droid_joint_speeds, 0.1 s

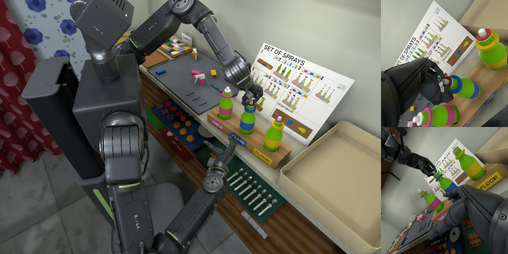R joints -9 48 -21 126 119 -22 10, 375 -73 937, -14 99 0, 99 14 0, 81, tips 13 -10 103, 18 89 104, 3 90 105, -11 90 102, -24 88 86. L joints 128 5 -126 99 89 -69 103, 525 11 1011, -4 10 -99, -96 -29 1, 11, tips 15 -23 91, 15 -54 91, 5 -38 54, -8 -35 48, -18 -35 44. Torso joints 684. Base. Camera 181 -604 1569, 12 69 -71, 98 -21 -4

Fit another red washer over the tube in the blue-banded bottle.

[0.00, 0.00, 0.00, 0.00, 0.00, 0.00, 0.00, 0.00, 0.000, 0.000, 0.000, 0.000, 0.000, 0.000, 0.000, 0.000, 0.000, 0.000, 0.000, 0.000, 0.000, 0.000, 0.000, 0.01, 0.01, 0.00, 0.00, 0.00, 0.00, -0.01, 0.90, 0.002, 0.026, 0.018, -0.008, -0.025, 0.014, 0.000, 0.000, 0.000, 0.000, 0.000, 0.000, 0.000, 0.000, 0.000, 0.000, 0.000, 0.000, 0.00]
